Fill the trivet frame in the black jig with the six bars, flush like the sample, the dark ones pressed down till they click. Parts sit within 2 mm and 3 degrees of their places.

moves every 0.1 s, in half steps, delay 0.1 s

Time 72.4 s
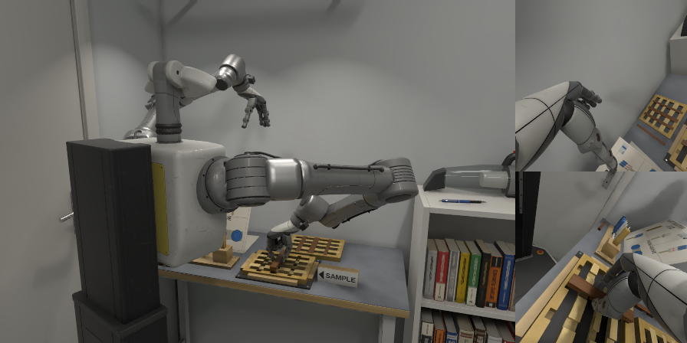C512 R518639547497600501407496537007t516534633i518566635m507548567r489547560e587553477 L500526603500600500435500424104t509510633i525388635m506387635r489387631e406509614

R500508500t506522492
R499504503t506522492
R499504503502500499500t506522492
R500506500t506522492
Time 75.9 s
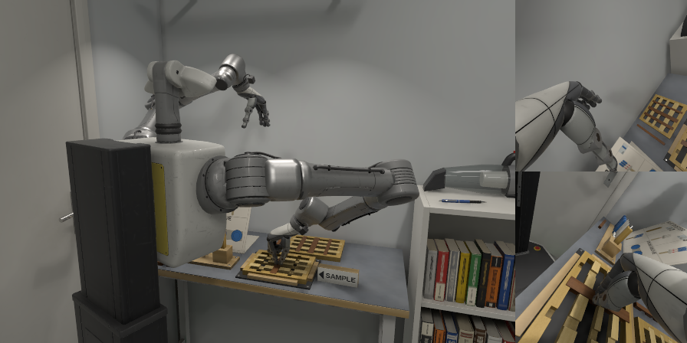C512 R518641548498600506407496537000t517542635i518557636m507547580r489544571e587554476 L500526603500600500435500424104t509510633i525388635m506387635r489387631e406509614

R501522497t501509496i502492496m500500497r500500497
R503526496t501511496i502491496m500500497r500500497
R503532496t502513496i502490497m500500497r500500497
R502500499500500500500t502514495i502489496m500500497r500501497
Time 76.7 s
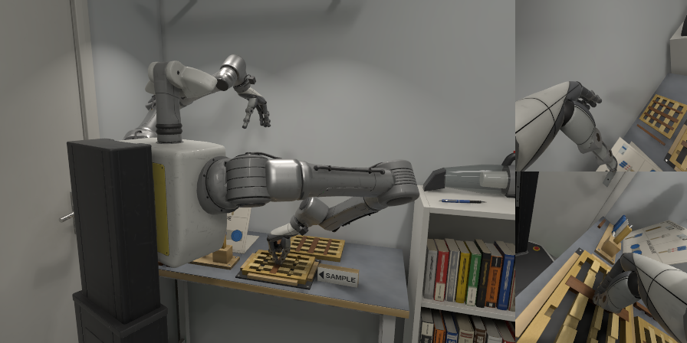C512 R518641548498600506407496537000t517542634i519553635m507547574r489545565e587554476 L500526603500600500435500424104t509510633i525388635m506387635r489387631e406510614

Rt501512496i501491496
R499498498t501513496i502490496
R499482503t501508497i501496498m500499501r500500501
R500466513499498498500t499497499i499508500m500499505r500499504
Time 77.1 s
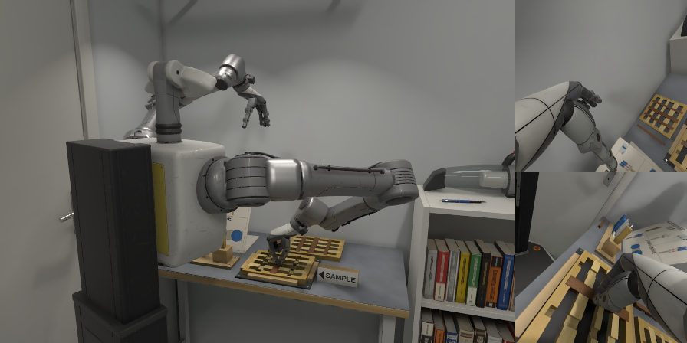C512 R518641548498600506407496537000t517542634i518554635m507548573r489545565e587554476 L500526603500600500435500424104t509510633i525388635m506387635r489387631e406509614

R502462548t498488500i497518502m500500506r500499506
R501474587497496499500t498487500i498516501m500500506
R502488615495496498500m500500502
R503496626496496497500m500500502
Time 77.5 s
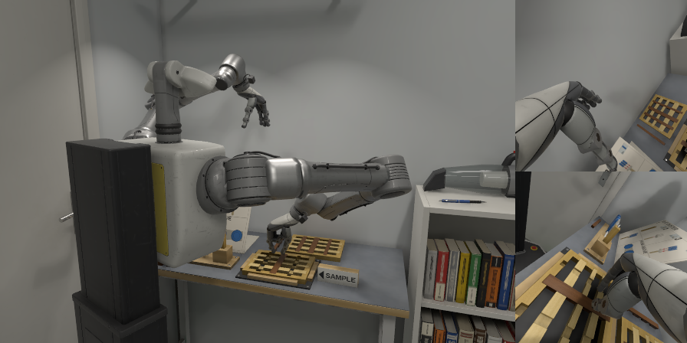C512 R519635560498600505406497535010t515532634i517569636m507547579r489544570e585552483 L500526603500600500435500424104t509510633i525388635m506387635r489387631e406509614

R504498628496496497500t500499500
R504498628
R503500622498496496500
R503504613498496496500t500501500
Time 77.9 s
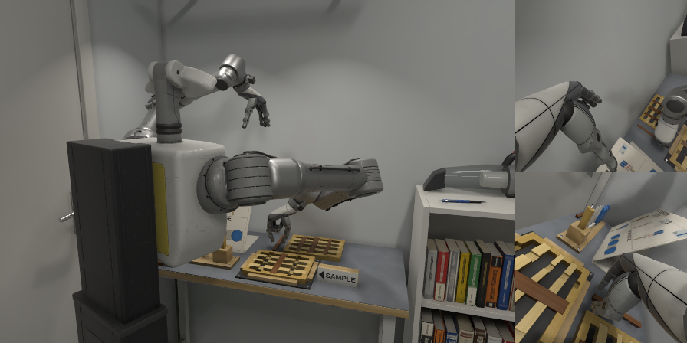C512 R520635586499600501406499533014t515530634i517571636m507547581r489544571e574557503 L500526603500600500435500424104t509510633i525388635m506387635r489387631e406509614

R500512585
R501520555
R503518523503500496500
R503508505
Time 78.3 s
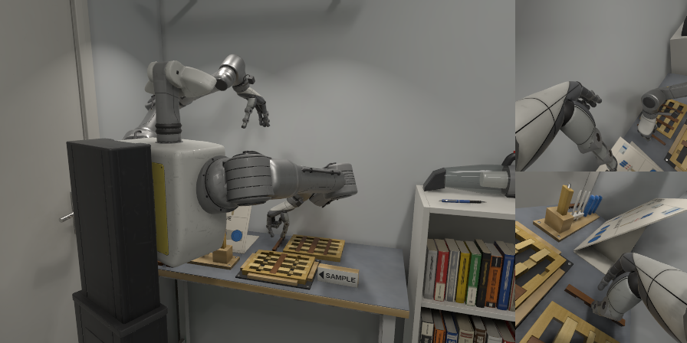C512 R520638603500600499405500531013t515530634i517571636m507547581r489544571e561563517 L500526604500600500435500424104t509510633i525388635m506387635r489387631e406509614

hold
hold
hold
R502514499500500500500
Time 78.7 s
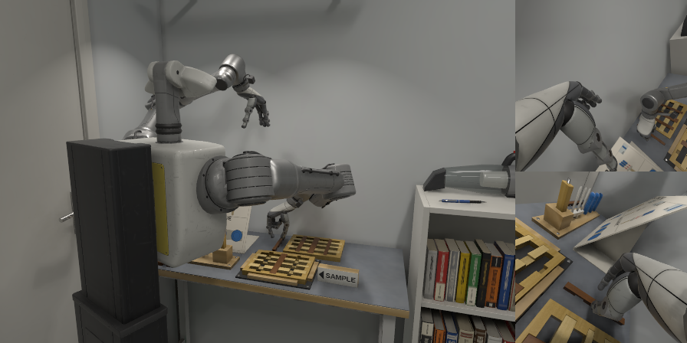C512 R521639603501600500405501531013t515530634i517571636m507547581r489544571e560564518 L500526603500600500435500424104t509510633i525388635m506387635r489387631e406509614

R504530498
R503536496
R501528497t500501500i500498500
R499518498t501504500i500495500
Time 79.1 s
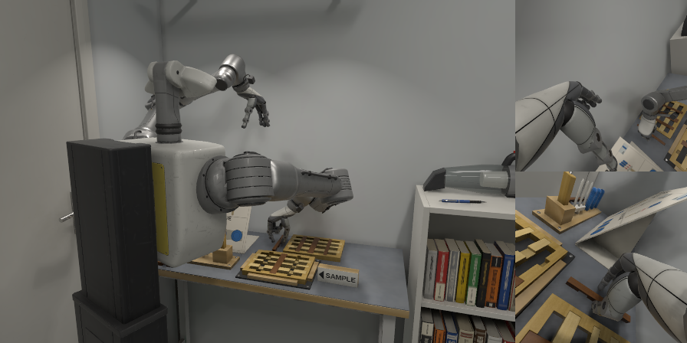C512 R521644603501600500405501531013t515530634i517571636m507547581r489544571e558567519 L500526603500600500435500424104t509510633i525388635m506387635r489387631e406509614

R501510497
Rt500504500i500495500
Rt500503500i500495500
Rt501503500i501495500
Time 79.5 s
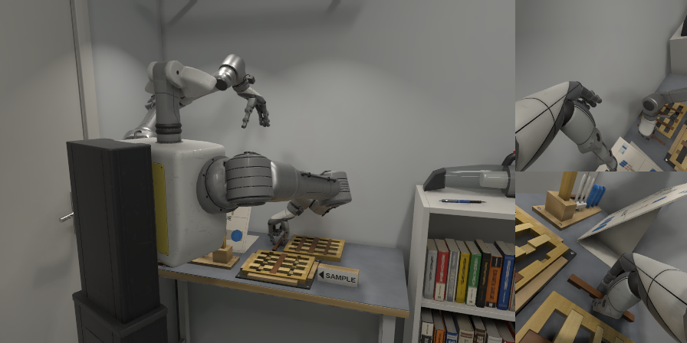C512 R521647603501600500405501531006t516535634i517566636m507547581r489544571e557569519 L500526603500600500435500424104t509510633i525388635m506387635r489387631e406509614

Rt501503500i501495500
Rt500499500i500499499
Rt501506498i501492497m500500499
Rt502513496i502486495m500500496r500500497
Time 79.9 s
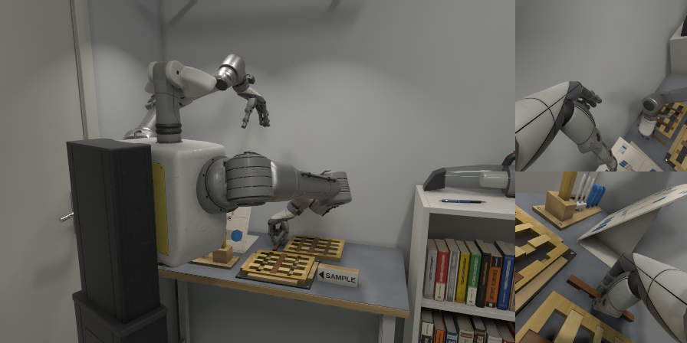C512 R521647603501600500405501531003t516536634i517563636m507547581r489544571e557569519 L500526603500600500435500424104t509510633i525388635m506387635r489387631e406509614

Rt502519494i503482493
R498496496t502518494m500500497r500500497
R499478494t502518494i503483493m500500497r500500497
R501456488t502518494m500500497r500500497
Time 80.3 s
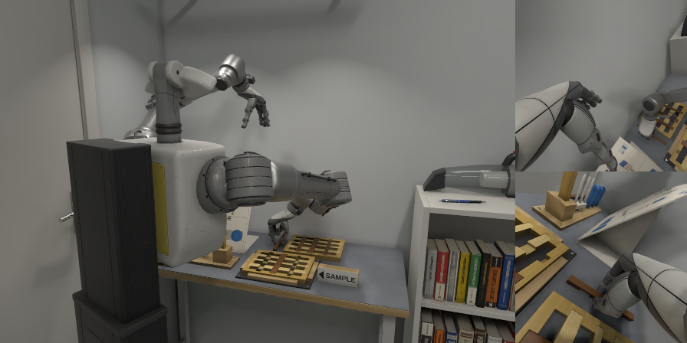C512 R521647603501600500405501531001t516537634i517560635m507548577r489544568e557569519 L500526603500600500435500424104t509510633i525388635m506387635r489387631e406509614

R507436465t502518494m500500497r500500497
R511432436t502518494m500500497r500501497
R519450403t502518494m500500497r500501497
R523476381t502518494m500500497r500501497
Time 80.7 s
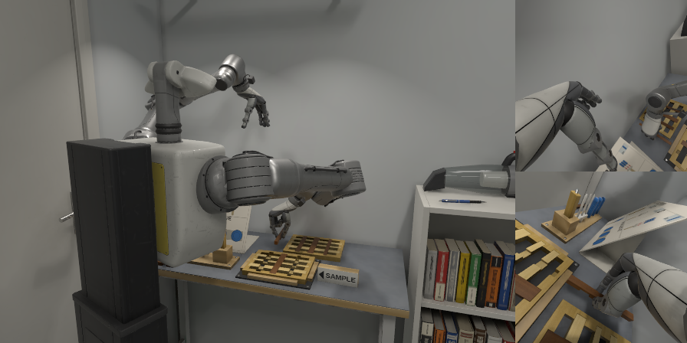C512 R522635595501600501405501531001t516537634i517560635m507548573r489545564e566560513 L500526603500600500435500424104t509510633i525388635m506387635r489387631e406509614

R525494371t502518494m500500497
R524498369t502518494m500500497r500501498
R522500370t502518494m500500497
R521502373t502518494m500501498r500501499
